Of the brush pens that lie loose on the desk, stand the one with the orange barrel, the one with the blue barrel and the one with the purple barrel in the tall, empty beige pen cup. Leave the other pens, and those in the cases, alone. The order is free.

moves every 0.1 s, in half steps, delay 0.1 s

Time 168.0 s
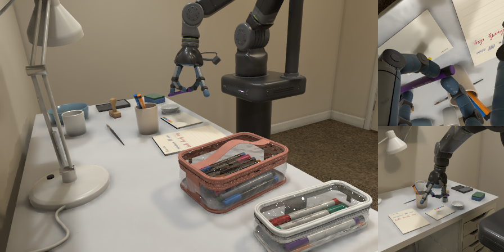C520 R496555479486598485425479437008t500487632i601500640m500511632r420500649e587456507

R465440470471526501500r513499503
R457434461465528499500r514499502
R454432456462530497500r514499502
R451436453462530497500
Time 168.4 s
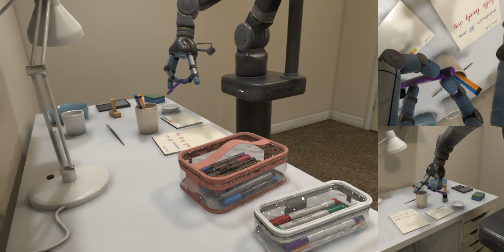C520 R491545474483594470417470453009t500487632i601500640m499512632r438500654e585453510

R448440451462530495500
R448444451462528495500
R447448452461526493500
R447454454461526491500
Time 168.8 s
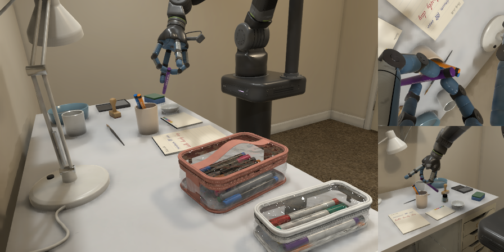C520 R482535465479586454410464474009t500487632i601500640m499512632r443500654e580450512

R448460455460526489500
R449466461460526489500
R448470466460524487500
R450476473460522487500
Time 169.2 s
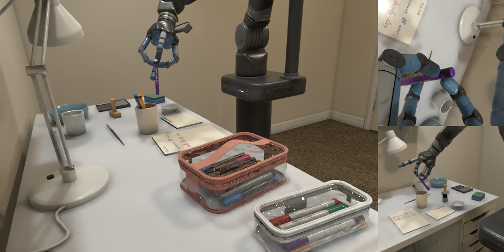C520 R474528457476576439406467496009t500487632i601500640m499512632r443500654e574449513

R451482479459520486500
R460488487464518486500
R467494494470514489500
R477498500477510491500
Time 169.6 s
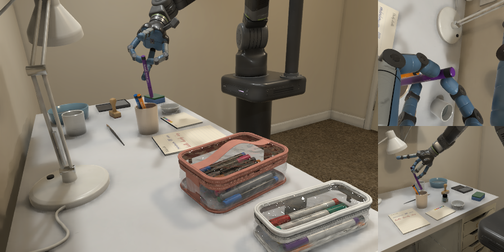C520 R466525453474563427404476513009t500487632i601500640m499512632r443500654e566448514

R484500502484508494500
R490500502489506497500
hold
hold
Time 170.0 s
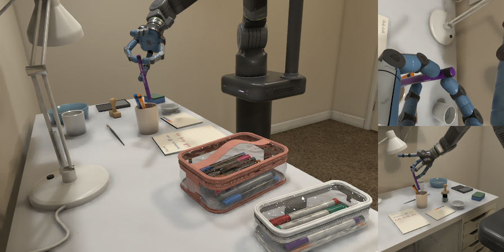C520 R463524454473557423404481519009t500487632i601500640m499512632r443500654e562449514

hold
hold
R499514496501500498500
R499532496503500497500
R500556502
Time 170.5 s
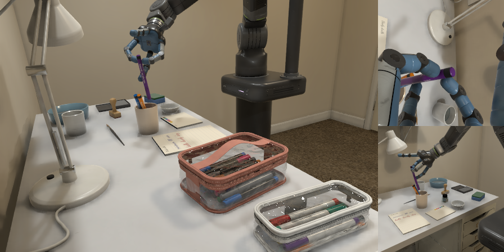C520 R463525453473557422404481520009t500487632i601500640m499512632r443500654e562449514

R503574512e482528469
R507586519e479532466
R507590521e479534464
R507578521e478532470
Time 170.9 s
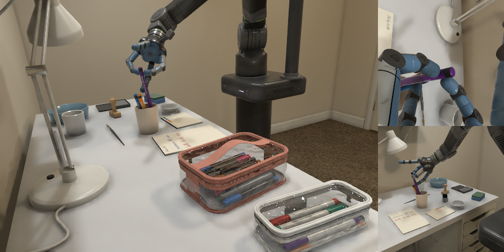C520 R463533454474558423404482519009t500487632i601500640m499512632r443500654e559453509

R506566517e481528474
R503550514
R504538509
R501522506
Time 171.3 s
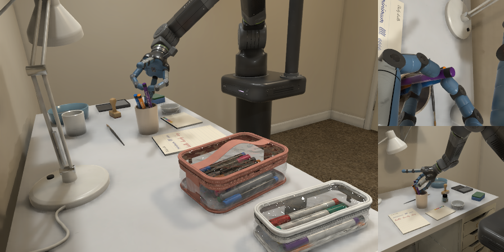C520 R465547457474558423404482519009t500487632i601500640m499512632r443500654e556458505

hold
hold
hold
hold
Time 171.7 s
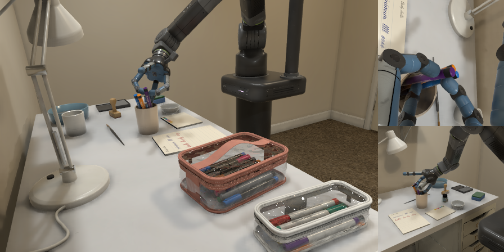C520 R465550458474558423404482519009t500487632i601500640m499512632r443500654e555459504

Rt500491500m500505499r500499500
Rt500490503m501507502r500499500
Rt500489503m501510506r500501500
Rt500492504m501510505r500501500
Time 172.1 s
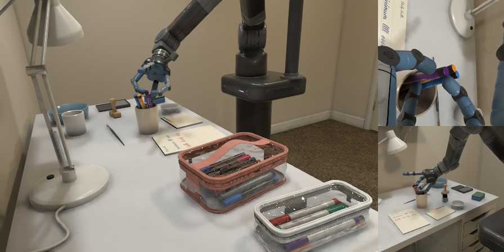C520 R465550458474558423404482519021t500479633i601500640m499516632r443500654e555459504

Rt500497503m500509505
Rm500506504
Rm500502503
Rm500501503
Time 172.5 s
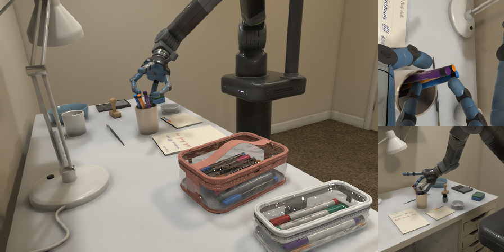C520 R465550458474558423404482519035t500474637i601500640m500525638r443501654e555459504

Rt500498503m500501503
Rt500493507m500502502
Rt500495506m500503503
Rt500494505m500503502
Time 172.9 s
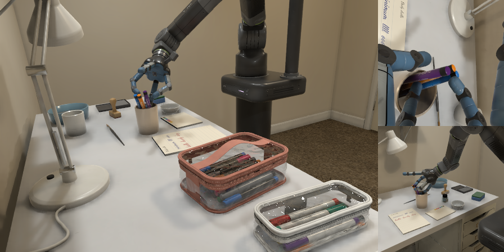C520 R465550458474558423404482519039t500472641i601500640m500527642r443501654e555459504

Rt500495503m500503502
Rm500503502
R501494506m500503502
R506480515m500503502
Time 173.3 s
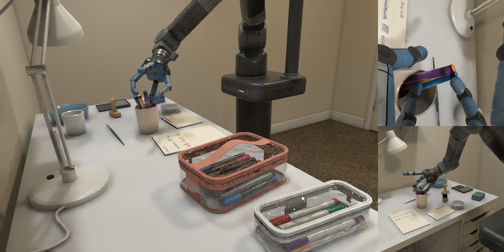C520 R465550458474558423404482519050t500465646i601500640m500531645r443501654e555459504

R509456529
R514430540e527452549
R516410548e535440565
R519400549e540436577
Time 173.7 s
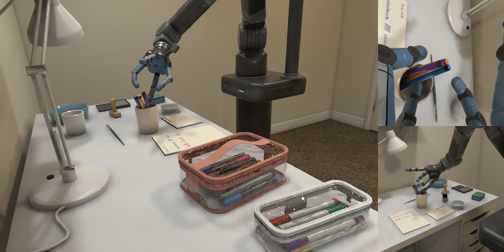C520 R466544462473558423404482519053t500465646i601500640m500533646r443501654e557454508

R516394548e542438586
R515392544e542442593
R514396540e539450589
R513408534e534462578
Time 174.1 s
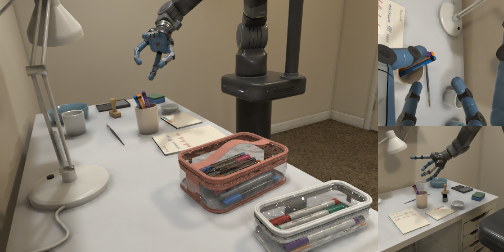C520 R469525470473558423404482519053t500465646i601500640m500533646r443501654e564444522

R508432525e524476556
R503460514
hold
hold
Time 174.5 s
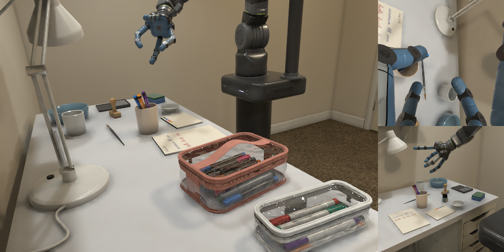C520 R470514474474558423404482519053t500465646i601500640m500533646r443501654e569438532

hold
hold
hold
hold
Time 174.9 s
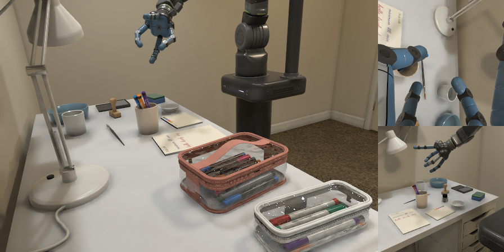C520 R470514474474558423404482519053t500465646i601500640m500533646r443501654e569438533

hold
hold
hold
hold
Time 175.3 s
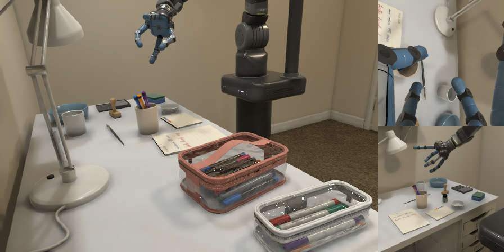C520 R470514474474558423404482519053t500465646i601500640m500533646r443501654e569438533

done
